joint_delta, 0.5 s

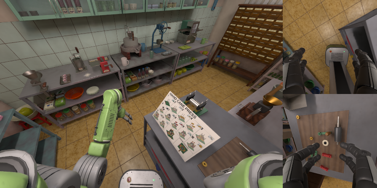R joints 74 68 22 11 68 -161 61, 214 -748 230, -12 27 -96, 42 -86 -30, 53, tips 18 -34 146, 18 34 147, -18 35 146, -18 -34 146. L joints -7 -37 96 54 118 151 -145, 423 140 140, 1 1 -100, 0 -100 -1, 126, tips 18 74 147, 18 -74 147, -18 -74 147, -18 74 147. Torso joints 717. Base. Camera 93 -17 747, 70 2 -71, 1 -100 -1

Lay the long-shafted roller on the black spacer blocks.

R503505487507499502495500t500500500i500500500m500501500r500500500 L495494505503496503502500 B504503499
